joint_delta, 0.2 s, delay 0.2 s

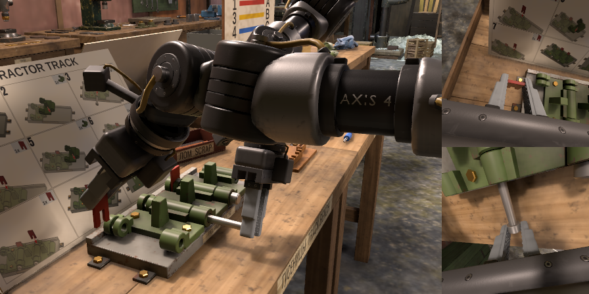R joints 33 14 -74 80 -44 -42 141, 413 -4 35, 15 33 -93, -37 -85 -36, 19. L joints 18 9 -29 83 -17 -51 26, 607 93 135, 61 -27 -74, -40 -92 0, 25. Torso joints 945. Base. Camera 427 618 380, 5 -94 -33, -100 -5 0

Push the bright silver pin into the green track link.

R515502513476488524490481 L500500500500500500500485 B500500500
